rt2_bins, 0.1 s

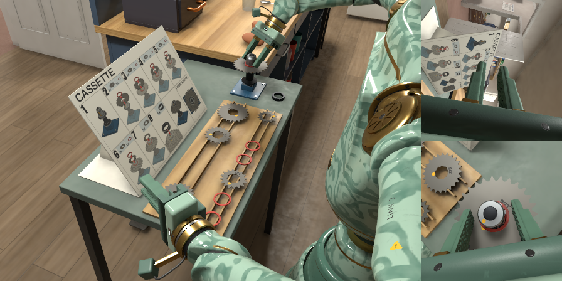R 485 -374 118, 37 49 -79, 80 -60 0, 53. L 439 354 229, 88 -47 -1, 0 -1 100, 17. Base. Camera 152 741 734, 30 -70 -64, -92 -40 1

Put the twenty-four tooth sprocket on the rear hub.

0 126 125 138 128 128 128 131 128 128 128 128 128 128 215 128 128 128
